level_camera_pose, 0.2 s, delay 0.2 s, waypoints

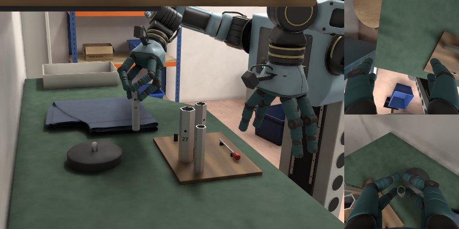R -85 263 906, -32 68 -66, -90 1 44, 3, tips 19 -11 130, 19 9 129, -19 14 131, -19 -15 131. L 196 271 669, 0 100 0, -54 0 84, 112, tips 19 66 131, 19 -66 131, -19 -66 131, -19 66 131. Camera 436, 1 33 94, 100 -3 0
R479566477468568434410501544003t500500500i500500500m500500500r500500500 L549568417500600500446500584112t500500500i500500500m500500500r500500500

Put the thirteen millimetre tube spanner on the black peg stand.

R467566468478567429405501531000t500504498i500493497m500486494r500514494
